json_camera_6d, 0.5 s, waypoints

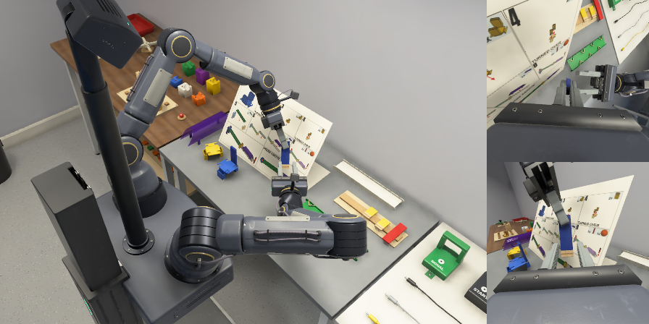R 146 13 1499, 0 -67 74, 100 0 -1, 36. L 140 -59 1514, 36 90 26, -1 28 -96, 7. Base. Camera 2015, -1 -71 -70
{"right": {"position": [0.146, 0.013, 1.499], "rotation": [-0.005, -0.741, -0.671, 1.000, 0.000, -0.006], "gripper": 0.036}, "left": {"position": [0.140, -0.059, 1.514], "rotation": [0.933, -0.343, -0.109, -0.010, 0.279, -0.960], "gripper": 0.007}, "base": [0.000, 0.000, 0.000]}

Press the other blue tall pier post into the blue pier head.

{"right": {"position": [0.202, 0.045, 1.410], "rotation": [0.078, -0.891, -0.448, 0.991, 0.119, -0.065], "gripper": 0.036}, "left": {"position": [0.029, -0.060, 1.541], "rotation": [0.840, -0.168, -0.516, -0.416, 0.412, -0.811], "gripper": 0.000}, "base": [0.000, 0.000, 0.000]}
